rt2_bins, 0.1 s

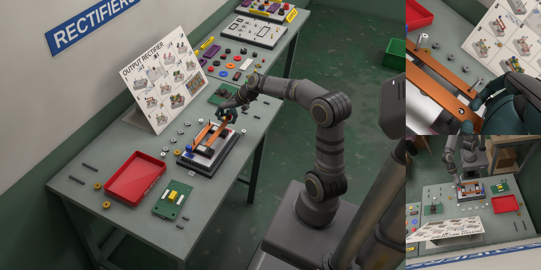R 475 -128 107, -7 20 -98, 100 0 -7, 8, tips 15 24 91, 16 52 92, 5 38 52. Base. Camera 65 777 1032, 35 -62 -71, -87 -49 0

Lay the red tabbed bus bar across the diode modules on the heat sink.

0 128 128 128 128 128 128 255 128 128 128 128 128 128 128 128 128 128 128 128
